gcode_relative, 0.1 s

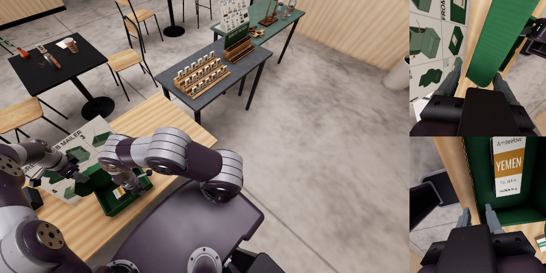R 379 39 861, 0 0 -100, 100 -7 0, 36. L 544 170 1045, 1 0 -100, -99 -10 -1, 76. Base. Camera -9 -48 1751, 36 -37 -86, -71 -71 0

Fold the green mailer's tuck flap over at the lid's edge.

T1 G91 G1 X2.1 Y-7.6 Z18.0 A0.0 B0.0 C-3.2 S35.6
T2 G91 G1 X1.7 Y13.4 Z0.0 A-0.1 B0.0 C7.9 S36.4
